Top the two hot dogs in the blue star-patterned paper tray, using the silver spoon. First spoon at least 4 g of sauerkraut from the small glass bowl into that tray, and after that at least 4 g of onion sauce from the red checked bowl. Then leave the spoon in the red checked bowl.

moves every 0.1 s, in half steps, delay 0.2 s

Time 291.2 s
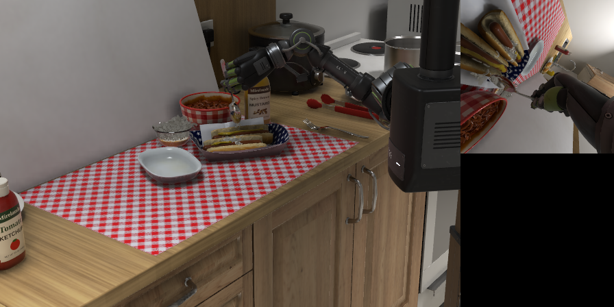C522 R495641720423538551451515414000t515545613i525556611m507554614r488548555l474546551e601655692

hold
hold
hold
hold
R498500497
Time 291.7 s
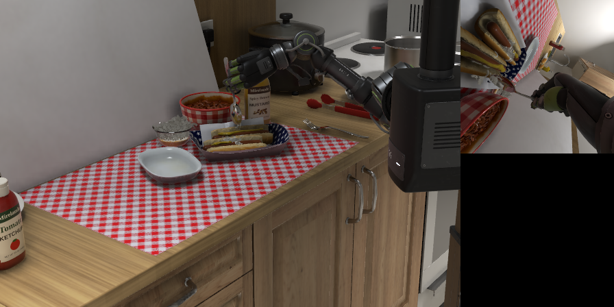C522 R496642721422539549450508414000t515545613i525556611m507554614r488548555l474546551e601657691

hold
R499498498
hold
hold
hold
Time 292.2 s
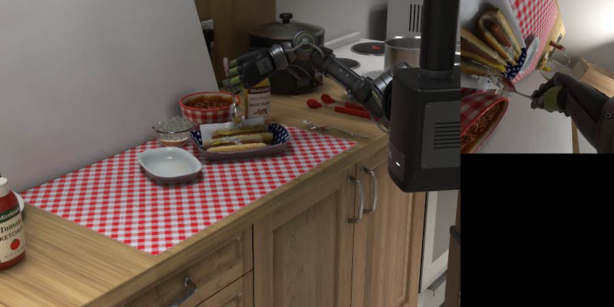C522 R496642721422539549450508414000t515545613i525556611m507554614r488548555l474546551e601657691

hold
hold
hold
hold
hold
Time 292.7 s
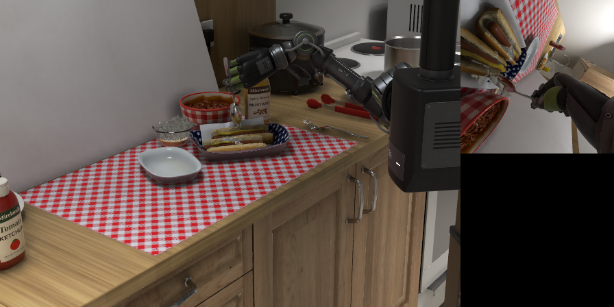C522 R496642721422539549450508414000t515545613i525556611m507554614r488548555l474546551e601657691

hold
hold
hold
hold
hold
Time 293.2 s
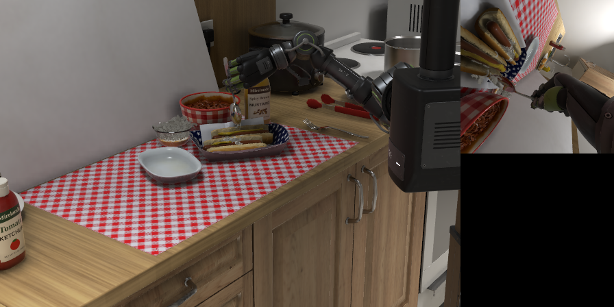C522 R496642721422539549450508414000t515545613i525556611m507554614r488548555l474546551e601657691

Rt503511496m499495498
hold
hold
Rm499494497
hold
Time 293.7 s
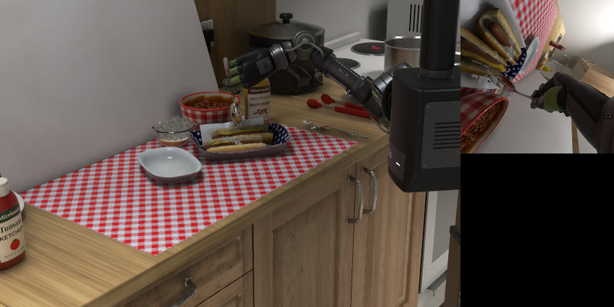C522 R496642721422539549450508414000t516545613i525556611m506554614r488548555l474546551e601657691

hold
hold
hold
hold
hold
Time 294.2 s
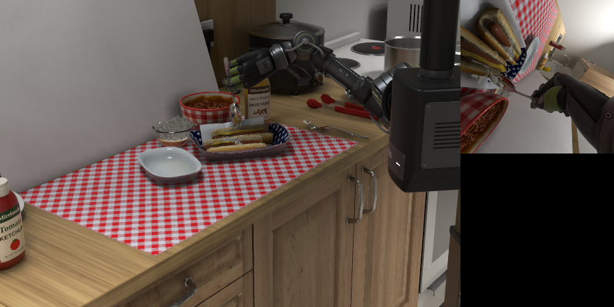C522 R496642721422539549450508414000t516545613i525556611m506554614r488548555l474546551e601657691

Rt501510496m500494497
hold
hold
hold
hold
